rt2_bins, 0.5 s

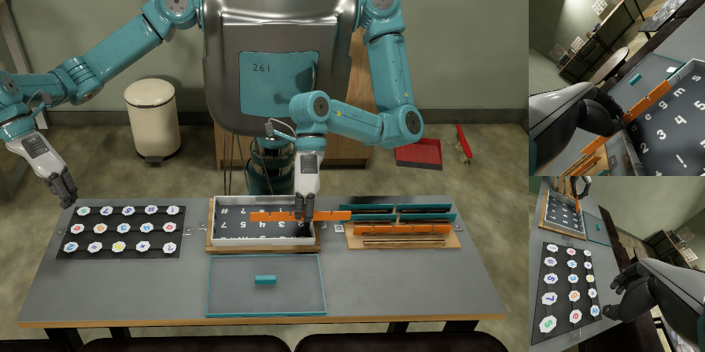R 520 -452 138, 0 0 -100, 71 71 0, 33, tips 15 23 125, 24 70 125, 7 70 125. L 512 34 70, 4 0 -100, -100 0 -4, 0, tips 16 -41 124, 22 -54 124, 5 -54 126. Base. Camera 1209 -75 784, -75 3 -66, 3 100 1

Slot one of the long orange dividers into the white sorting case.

0 128 128 128 128 128 128 169 128 128 128 128 128 128 128 128 128 120 72 122 128 127 128 255 128 128 128 128 128 128 128 128 128 128 128 128
